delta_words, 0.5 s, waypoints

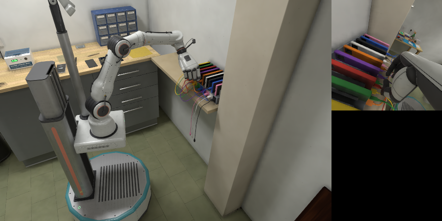R 186 744 1286, 21 98 6, 38 -3 -92, 2, tips 24 49 154, 26 85 157, 9 62 105, -14 57 94, -30 55 85. Base. Camera 1728, -1 61 79, 100 1 0

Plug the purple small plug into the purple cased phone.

R left 1 down 6 tipaway 1 tipright 2 close 2t500502500i500497499m500500500r500500500l500500500 B500500500
